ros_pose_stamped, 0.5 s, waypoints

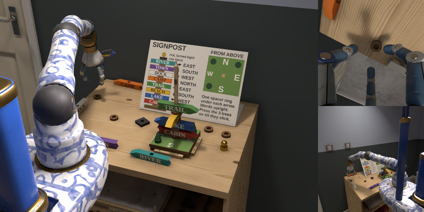R 694 248 855, 16 -1 -99, -99 5 -16, 56, tips 0 -37 147, 31 18 146, -31 18 147. Base. Camera -708 -616 1666, 80 32 -51, 37 -93 -2
pose: {position: {x: 0.6942, y: 0.2484, z: 0.8545}, orientation: {x: -0.686, y: 0.723, z: -0.059, w: 0.054}}
gripper: {position: 0.0559}
thumb: {thumb_x: 0.0000, thumb_y: -0.0366, thumb_z: 0.1469}
index: {index_x: 0.0305, index_y: 0.0178, index_z: 0.1465}
middle: {middle_x: -0.0311, middle_y: 0.0180, middle_z: 0.1466}
base: {forward: 0.0000, left: 0.0000, turn_left: 0.000}

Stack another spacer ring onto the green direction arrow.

pose: {position: {x: 0.7001, y: 0.2532, z: 0.7893}, orientation: {x: -0.703, y: 0.706, z: -0.061, w: 0.060}}
gripper: {position: 0.0557}
thumb: {thumb_x: 0.0000, thumb_y: -0.0364, thumb_z: 0.1469}
index: {index_x: 0.0303, index_y: 0.0185, index_z: 0.1466}
middle: {middle_x: -0.0306, middle_y: 0.0180, middle_z: 0.1471}
base: {forward: -0.0001, left: 0.0000, turn_left: 0.000}
